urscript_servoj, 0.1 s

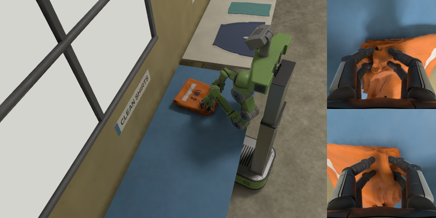R joints -18 -39 50 103 135 117 -23, 409 -116 905, 34 1 -94, -94 -1 -34, 27, tips 18 -21 147, 18 22 147, -18 22 147, -18 -22 147. L joints -22 -27 33 114 128 125 -24, 406 100 906, 34 0 -94, 94 1 34, 28, tips 18 22 147, 18 -22 147, -18 -22 147, -18 22 147. Torso joints 752. Base. Camera -279 1451 2710, 42 -50 -76, -85 -51 -13
servoj([-0.3179, -0.6806, 0.8754, 1.7971, 2.3595, 2.0371, -0.4023]) # right
rq_move(200) # right
set_thumb([0.018, -0.021, 0.147]) # right
set_index([0.018, 0.022, 0.147]) # right
set_middle([-0.018, 0.022, 0.147]) # right
set_ring([-0.018, -0.022, 0.147]) # right
servoj([-0.3878, -0.4773, 0.5710, 1.9851, 2.2410, 2.1825, -0.4131]) # left
rq_move(199) # left
set_thumb([0.018, 0.022, 0.147]) # left
set_index([0.018, -0.022, 0.147]) # left
set_middle([-0.018, -0.022, 0.147]) # left
set_ring([-0.018, 0.022, 0.147]) # left
set_torso([0.752])
set_base([0.000, 0.000, 0.0000])

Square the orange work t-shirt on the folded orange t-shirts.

servoj([-0.2945, -0.6349, 0.9727, 1.6595, 2.2793, 2.2321, -0.5369]) # right
rq_move(195) # right
set_thumb([0.018, -0.023, 0.147]) # right
set_index([0.018, 0.023, 0.146]) # right
set_middle([-0.018, 0.023, 0.147]) # right
set_ring([-0.018, -0.023, 0.147]) # right
servoj([-0.3490, -0.4375, 0.6728, 1.8512, 2.1546, 2.3965, -0.5787]) # left
rq_move(191) # left
set_thumb([0.018, 0.023, 0.147]) # left
set_index([0.018, -0.024, 0.147]) # left
set_middle([-0.018, -0.023, 0.147]) # left
set_ring([-0.018, 0.024, 0.147]) # left
set_base([0.000, 0.000, -0.0001])
